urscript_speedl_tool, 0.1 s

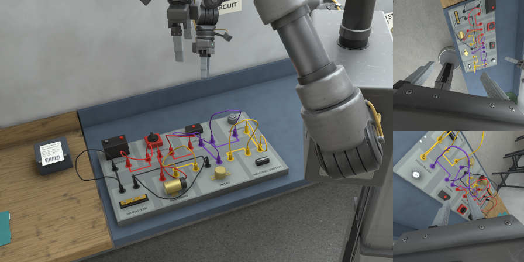R -14 849 1374, -6 87 -50, -18 -50 -85, 40. L -61 546 1030, 0 100 -1, 16 1 99, 110. Base. Camera 1135, -3 63 78, 100 5 0

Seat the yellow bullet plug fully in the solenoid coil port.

speedl(in_tool([0.027, -0.029, -0.009, -0.07, 0.02, 0.22]), a=5) # right
rq_move(161) # right
speedl(in_tool([0.000, 0.000, 0.000, 0.00, 0.00, 0.00]), a=5) # left
rq_move(0) # left
set_base([0.000, 0.000, 0.00])
